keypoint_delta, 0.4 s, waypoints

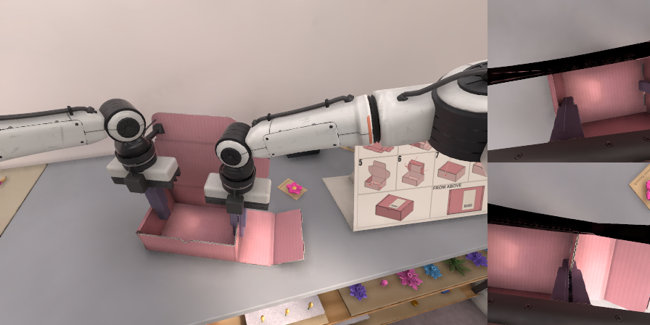R -12 484 312, 0 100 1, 99 0 -15, 3. L -197 452 339, 4 100 0, 99 -4 -16, 0. Base. Camera 499, 0 65 76, 100 0 0

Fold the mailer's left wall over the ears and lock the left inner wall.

R502516499506500498497500500 L494519504491500499491499498 B500500500
